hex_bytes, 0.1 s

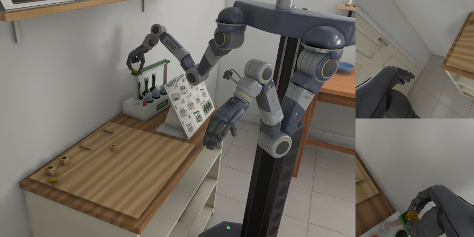R -192 560 1680, 0 100 0, -100 0 1, 19, tips 15 30 124, 24 63 125, 6 65 125, -10 40 60, -21 40 54. L 162 510 899, 0 100 0, 81 0 59, 96, tips 15 12 123, 21 -106 124, 4 -106 125, -13 -107 122, -28 -104 102. Base. Camera 835, 2 45 89, 100 -5 0

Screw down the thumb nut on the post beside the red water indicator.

800800800801802A88F4F8007F380680480C8058008008008008008007FD8077EE800800800800800800000800800800800800800800800800800800800800800800800800800
